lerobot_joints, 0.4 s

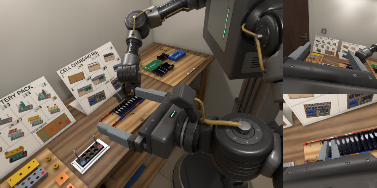R joints 77 -9 -123 71 -81 -34 42, 564 -99 107, 47 -40 -79, -65 -76 0, 10. L joints -3 45 55 138 -68 6 -97, 433 400 505, 85 -52 -7, -52 -85 -5, 110. Torso joints 935. Base. Camera 370 667 759, 7 -77 -63, -99 -1 -10
{"right_j1.pos": 76.8, "right_j2.pos": -9.0, "right_j3.pos": -122.9, "right_j4.pos": 71.4, "right_j5.pos": -81.3, "right_j6.pos": -33.9, "right_j7.pos": 41.9, "right_grip.pos": 9, "left_j1.pos": -2.8, "left_j2.pos": 45.0, "left_j3.pos": 55.5, "left_j4.pos": 138.5, "left_j5.pos": -68.2, "left_j6.pos": 6.1, "left_j7.pos": -96.5, "left_grip.pos": 100, "t1.pos": 934.7, "forward.pos": 0.0, "left.pos": 0.0, "turn_left.pos": 0.0}

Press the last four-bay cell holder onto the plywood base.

{"right_j1.pos": 77.4, "right_j2.pos": -9.2, "right_j3.pos": -123.5, "right_j4.pos": 71.8, "right_j5.pos": -81.3, "right_j6.pos": -33.1, "right_j7.pos": 42.4, "right_grip.pos": 9, "left_j1.pos": -2.8, "left_j2.pos": 44.9, "left_j3.pos": 55.5, "left_j4.pos": 138.5, "left_j5.pos": -68.2, "left_j6.pos": 6.1, "left_j7.pos": -96.6, "left_grip.pos": 100, "t1.pos": 935.1, "forward.pos": 0.1, "left.pos": 0.0, "turn_left.pos": 0.0}
